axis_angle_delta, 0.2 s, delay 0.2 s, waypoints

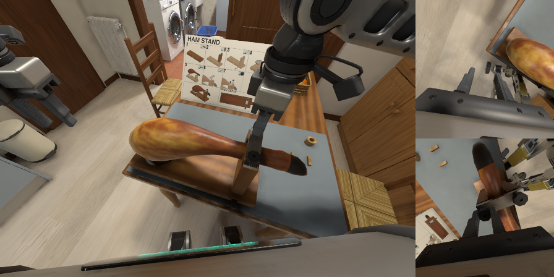R 319 -143 1026, 0 1 -100, -84 55 0, 25. L 359 301 1042, 0 1 -100, -4 -100 -1, 44. Base. Head -5 53. Camera 114 -7 1265, 60 -5 -80, -9 -100 0

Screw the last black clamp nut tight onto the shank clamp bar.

right position: 0.0 0.0 -0.7; rotation: -0.81 -0.09 -0.58 0.6; gripper: 0.0
left position: -0.1 0.1 0.0; rotation: -0.01 0.09 1.00 0.1
base: 0.0 0.0 0.0
